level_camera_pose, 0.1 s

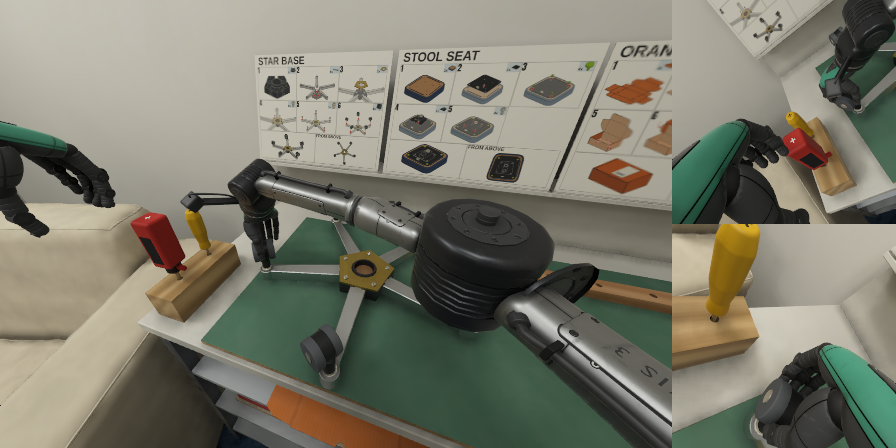R -185 348 427, 3 99 -10, -36 11 93, 41, tips 15 19 124, 21 75 125, 4 74 125, -13 75 121, -28 71 109. L -364 153 270, 1 100 -1, -20 -1 -98, 62, tips 15 -8 124, 21 -85 126, 4 -85 125, -12 -86 122, -27 -88 109. Base. Head 0 20. Camera 436, 0 54 84, 100 0 0
R454587357503599490464511593041t500500500i500500500m500500500r500500500l500500500 L409538318501600499480499402062t500500500i500500500m500500500r500500500l500500500 B500500500 E500500

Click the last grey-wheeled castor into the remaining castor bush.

R454586356503599490464511593026t505545482i499475493m501486495r501495499 L409538317501600499480499402062t499501500l500501500
